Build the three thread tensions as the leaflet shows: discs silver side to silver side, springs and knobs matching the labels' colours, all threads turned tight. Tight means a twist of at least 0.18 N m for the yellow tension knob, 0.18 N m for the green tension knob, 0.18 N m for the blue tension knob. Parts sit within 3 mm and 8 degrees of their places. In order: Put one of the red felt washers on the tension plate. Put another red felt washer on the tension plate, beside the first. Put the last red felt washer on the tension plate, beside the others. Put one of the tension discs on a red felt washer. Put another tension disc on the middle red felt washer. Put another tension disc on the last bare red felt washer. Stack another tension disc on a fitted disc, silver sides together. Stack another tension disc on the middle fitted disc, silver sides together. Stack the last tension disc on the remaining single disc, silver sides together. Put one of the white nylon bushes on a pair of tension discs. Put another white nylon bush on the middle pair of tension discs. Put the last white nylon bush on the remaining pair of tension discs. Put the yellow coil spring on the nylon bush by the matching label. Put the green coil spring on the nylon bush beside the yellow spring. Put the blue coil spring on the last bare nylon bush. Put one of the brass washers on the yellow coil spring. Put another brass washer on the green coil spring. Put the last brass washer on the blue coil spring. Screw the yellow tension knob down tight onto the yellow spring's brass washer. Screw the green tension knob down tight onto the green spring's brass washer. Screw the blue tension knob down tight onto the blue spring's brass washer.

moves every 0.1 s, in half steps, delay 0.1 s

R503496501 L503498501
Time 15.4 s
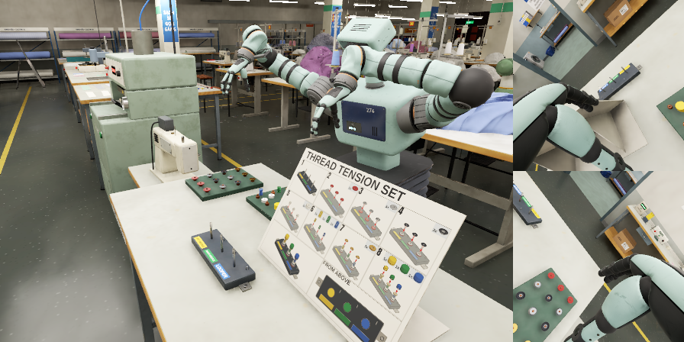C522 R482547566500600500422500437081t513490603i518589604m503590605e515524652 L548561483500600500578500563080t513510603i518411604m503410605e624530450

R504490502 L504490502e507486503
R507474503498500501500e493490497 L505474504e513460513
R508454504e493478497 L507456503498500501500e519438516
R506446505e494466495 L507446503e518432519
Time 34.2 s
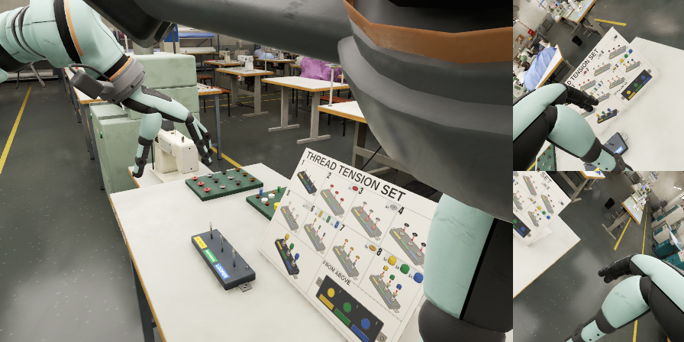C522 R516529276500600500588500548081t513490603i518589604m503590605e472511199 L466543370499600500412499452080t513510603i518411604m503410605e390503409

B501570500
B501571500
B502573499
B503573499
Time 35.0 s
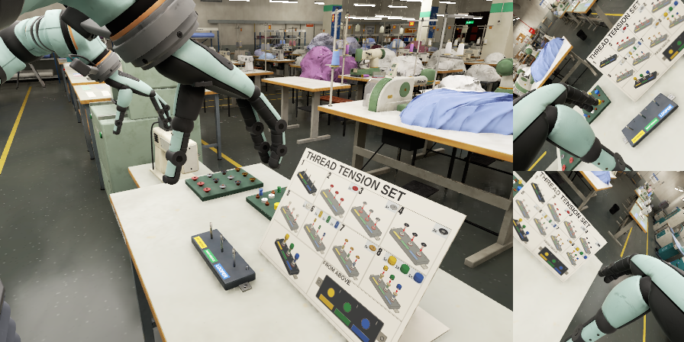C522 R488529332500600500588500547081t513490603i518589604m503590605e443511255 L438543426499600500412499453080t513510603i518411604m503410605e362503465

B502565499
B501562499
B501559500
B502555500
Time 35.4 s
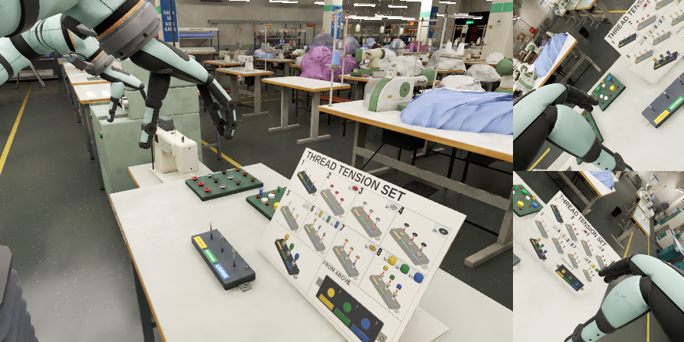C522 R475529357500600500588500547081t513490603i518589604m503590605e430511279 L426543451499600500412499453080t513510603i518411604m503410605e349503490

B502551499
B501546499
B501541500
B501536500
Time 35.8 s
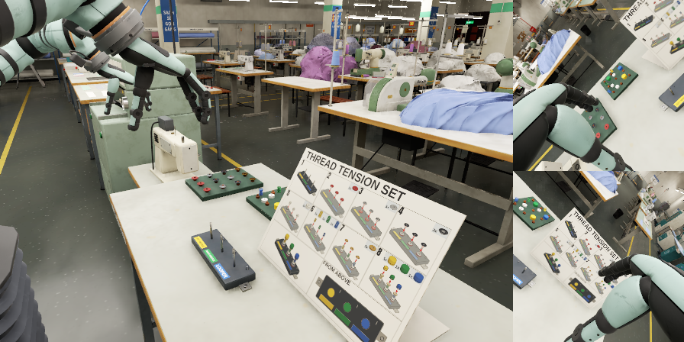C522 R466529375500600500588500547081t513490603i518589604m503590605e421511298 L416543469500600500412499453080t513510603i518411604m503410605e340503509

B501530500
B501524500
B500518499
B500513499
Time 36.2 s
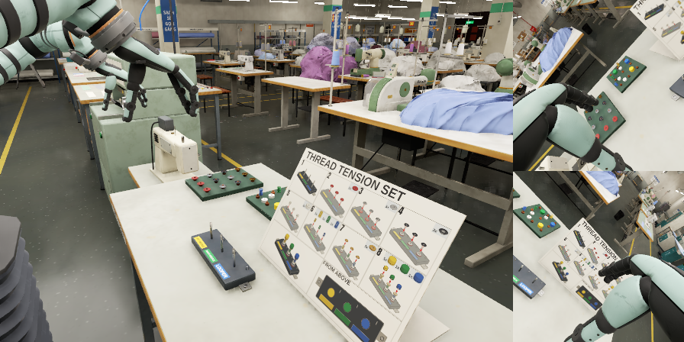C522 R460529385500600500588500547081t513490603i518589604m503590605e416511307 L411543479500600500412499453080t513510603i518411604m503410605e336503518

hold
hold
hold
hold
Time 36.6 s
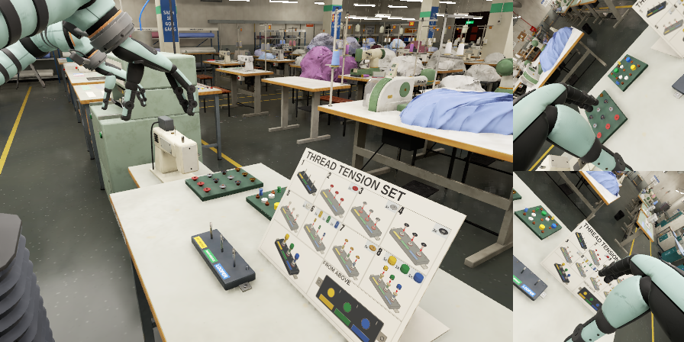C522 R460529386500600500588500547081t513490603i518589604m503590605e415511309 L411543480499600500412499453080t513510603i518411604m503410605e335503520

hold
hold
hold
hold
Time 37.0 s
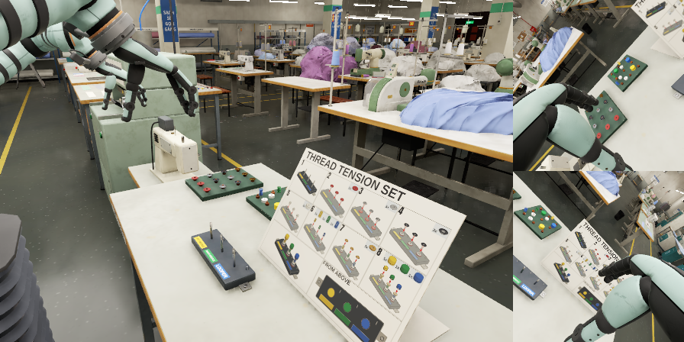C522 R460529386500600500588500547081t513490603i518589604m503590605e415511309 L411543480499600500412499453080t513510603i518411604m503410605e335503520

hold
hold
B502500496
B506502487
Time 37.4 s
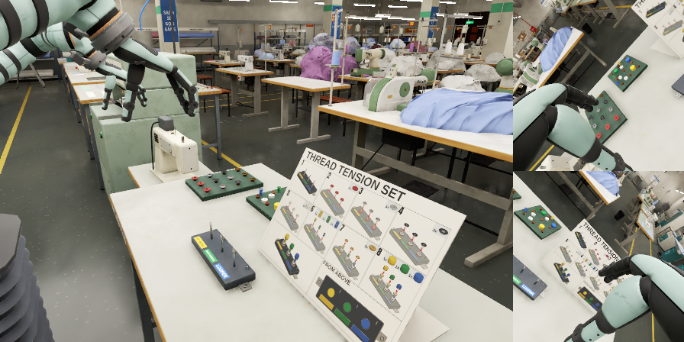C522 R460529385500600500589500547081t513490603i518589604m503590605e415511308 L412543479500600500412500453080t513510603i518411604m503410605e336503520

B511504475
B516505462
B521505451
B525506442
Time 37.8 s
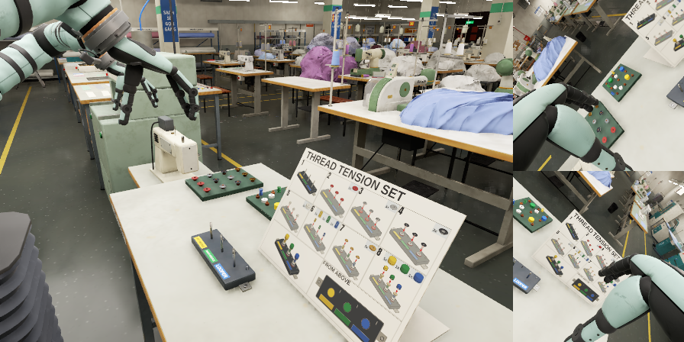C522 R463529375500600500593500537081t513490603i518589604m503590605e410511304 L425543474500600500407500463080t513510603i518411604m503410605e354503522

B529507434
B531508429
B532508426
B533507425
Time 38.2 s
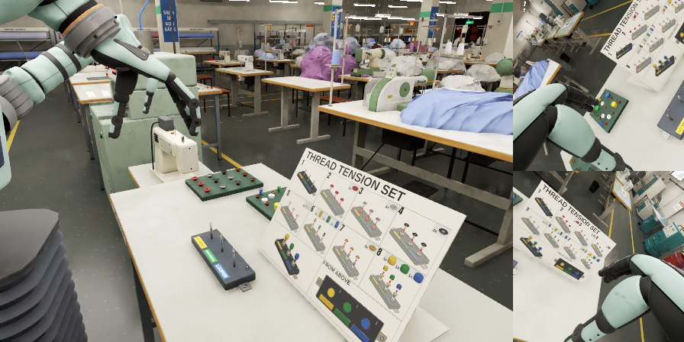C522 R465529354500600500599500516081t513490603i518589604m503590605e398511295 L449543459499600500401499484080t513510603i518411604m503410605e390503521

B532507427
B530507432
B527507438
B524506445
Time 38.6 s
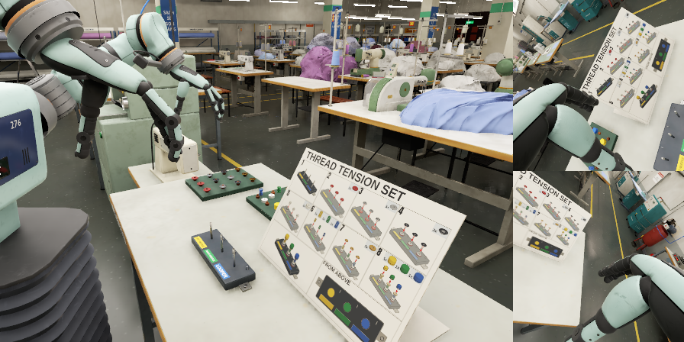C522 R464529333500600500600500495081t513490603i518589604m503590605e385511290 L470543439499600500400499505080t513510603i518411604m503410605e425503512

B519505456
B514504468
B509502480
hold
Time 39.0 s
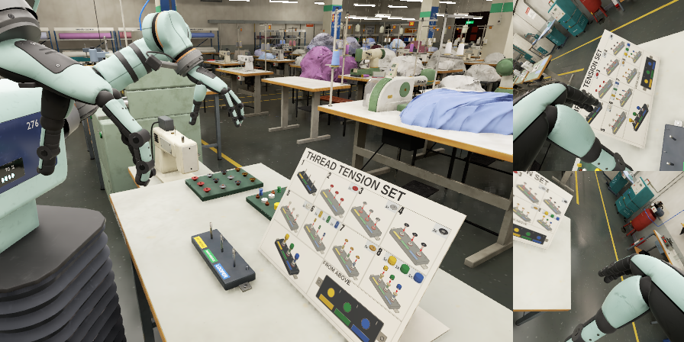C522 R461529323500600500599500484081t513490603i518589604m503590605e378511288 L478543428499600500401499515080t513510603i518411604m503410605e441502505

hold
hold
hold
hold
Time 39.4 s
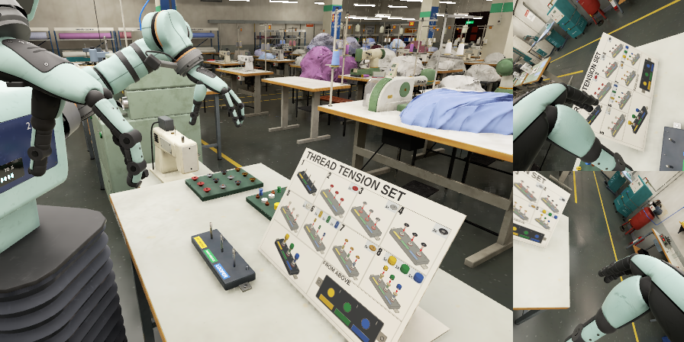C522 R460529323500600500599500484081t513490603i518589604m503590605e378511288 L478543427500600500401500516080t513510603i518411604m503410605e441503505

hold
hold
hold
hold
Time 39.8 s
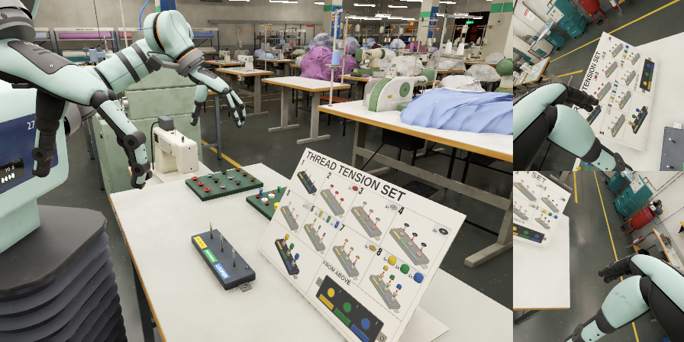C522 R461529323500600500599500484081t513490603i518589604m503590605e378511288 L478543427499600500401499516080t513510603i518411604m503410605e441503505

hold
Li501500500
Lm501500500
Li502500500m502500500
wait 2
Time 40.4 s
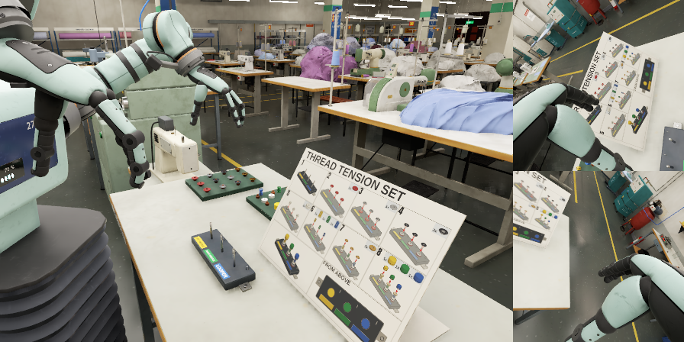C522 R460529323500600500599500484081t513490603i518589604m503590605e378511288 L478543427499600500401499516080t513510603i520411604m505410605e441503505

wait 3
L498498501
L498502501498500501500
L498508501497502502500
L499516498496504505500e512526504
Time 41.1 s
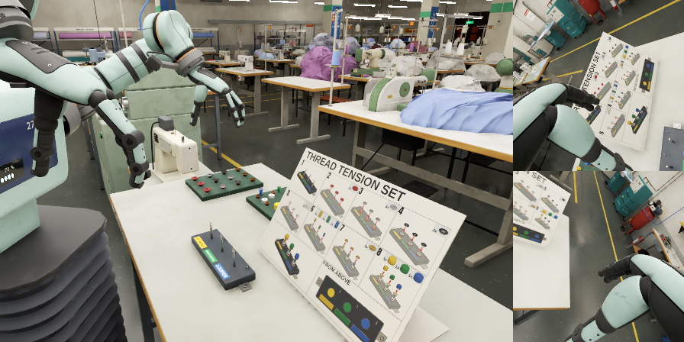C522 R460529323500600500599500484081t513490603i518589604m503590605e378511288 L478544427499600500401499516080t513510603i520411604m505410605e441503506

L501522497495506506500e517536503
L501530497492506506500e517546508
L499536498490506507500e515550511
L499540498490508510500e516560513
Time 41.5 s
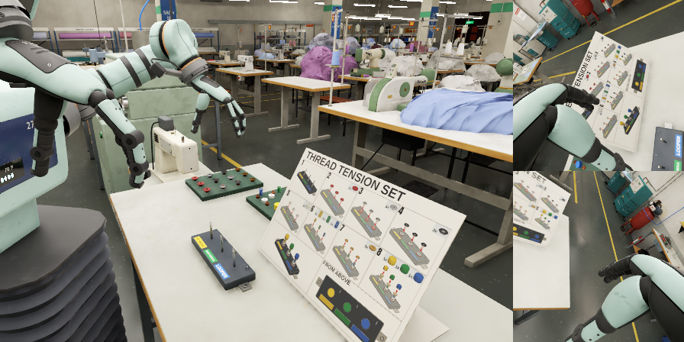C522 R460529323500600500599500484081t513490603i518589604m503590605e378511288 L478550426494600495402495520080t513510603i520411604m505410605e445513507

Re503500501 L498542501487508509500e514570517
L499546506482506510500e507578524
L501552509481504511500e503586525
L503552515481502511500e496592527
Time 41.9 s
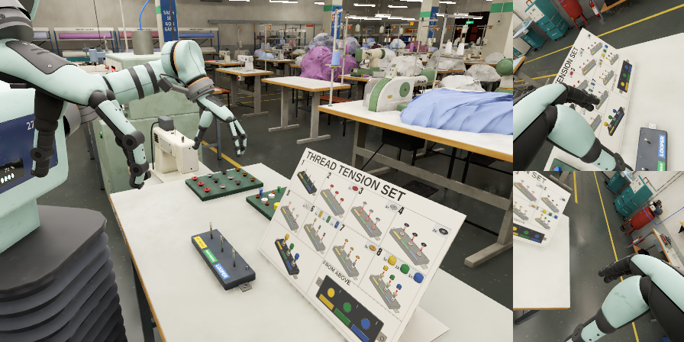C522 R460529323500600500599500484081t513490603i518589604m503590605e378511288 L478560426486598485404490526080t513510603i520411604m505410605e446529512

L503554522481500511500e487596531
L503558529480496509500e477598533
L503558539480492506500e463598538
L503560551481488504500e451596541
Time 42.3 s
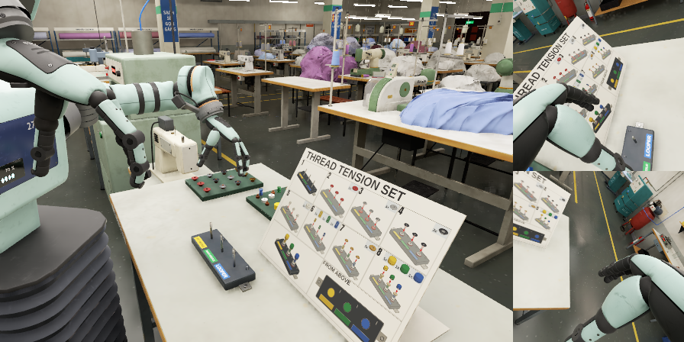C522 R461529323500600500599500484081t513490603i518589604m503590605e378511288 L479573431479593470404487526080t513510603i520411604m505410605e441550520

L504560563483486504500e437592543
L502564574485482503500e426586541
L498564586488478501500e415578542
L493566597493476500500e405568541
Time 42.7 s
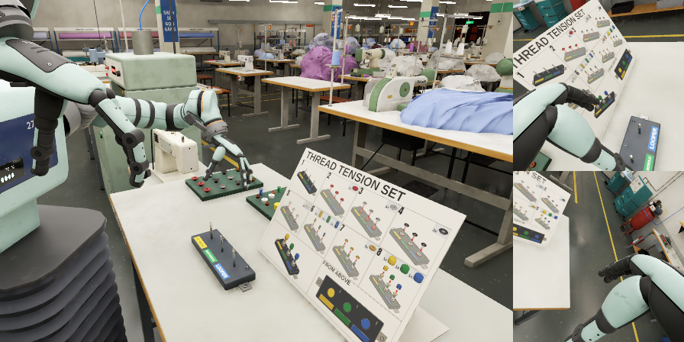C522 R460529323500600500599500484081t513490603i518589604m503590605e378511288 L480586445482588456402488516080t513510603i520411604m505410605e424569530

L489564607497474499500e398554538
L481562617503474498500e392540537
L471558624509472499500e390528534
L463552627512472499500e389514530
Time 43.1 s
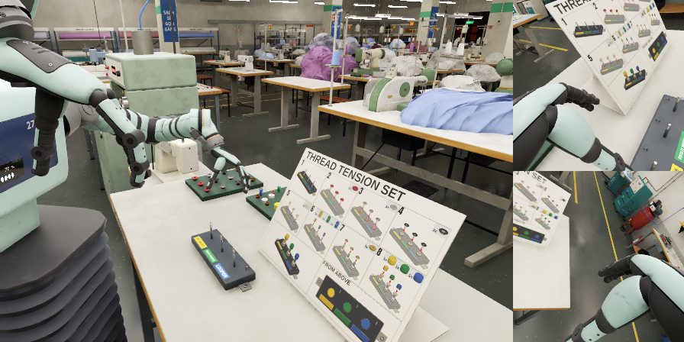C522 R460529323500600500599500484081t513490603i518589604m503590605e378511288 L478600469492587452401489497080t513510603i520411604m505410605e400578539

L454544628516474499500e389500525
L449536627521476498500
L444528623523478499500
L442520617524480500500
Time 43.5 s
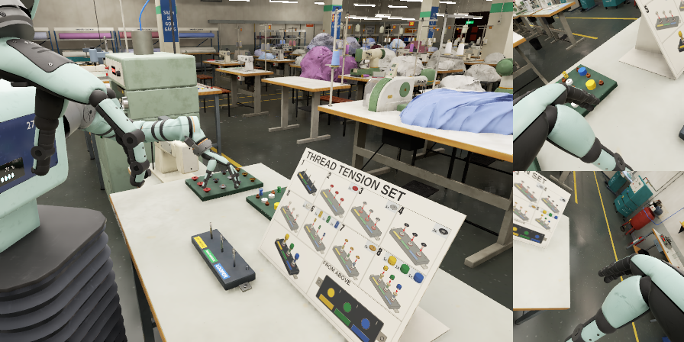C522 R460529323500600500599500484081t513490603i518589604m503590605e378511288 L468610498502592462403493477080t513510603i520411604m505410605e376576543

L441510608526484502500e422462510
L441502598527486504500e431456509
L445496589527488504500e436458505
L448492577524492503500e445460501
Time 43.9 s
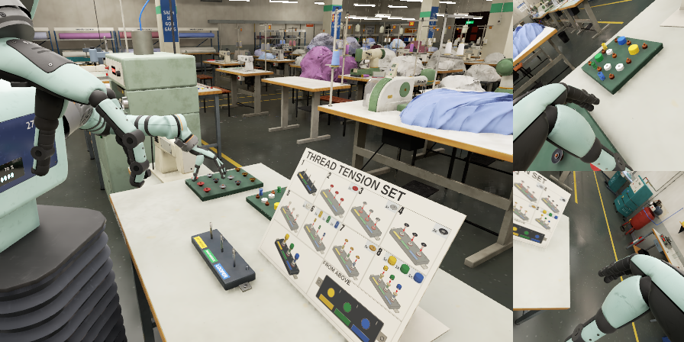C522 R460529323500600500599500484081t513490603i518589604m503590605e379511288 L456612522505598481407497464080t513510603i520411604m505410605e359567545

L453490566521494503500e454460500
L460488554519494504500e466466499
L469488543517496503500e476470500
L477488530511496502500e478476500
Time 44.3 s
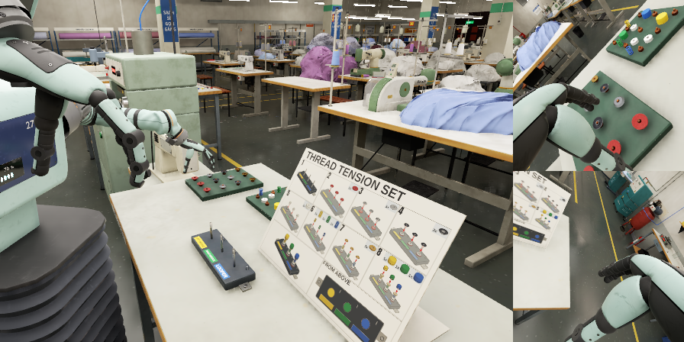C522 R460529323500600500599500484081t513490603i518589604m503590605e379511288 L446610537503600496408501460080t513510603i520411604m505410605e350559545

L484490519508498502500
L491494508
L495496503
hold
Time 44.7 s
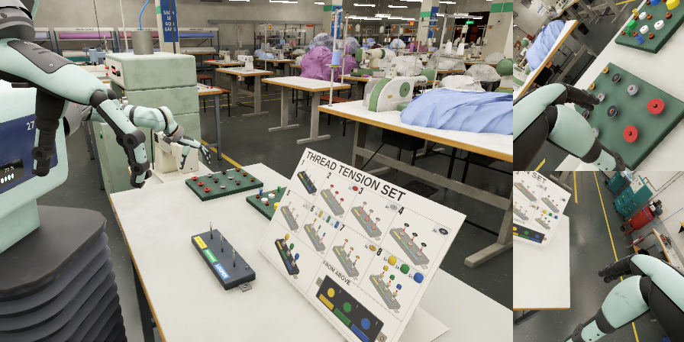C522 R461529323500600500599500484081t513490603i518589604m503590605e379511288 L444609541502600501409502459080t513510603i520411604m505410605e348557544

hold
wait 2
L499496498
L497494499
L497494499
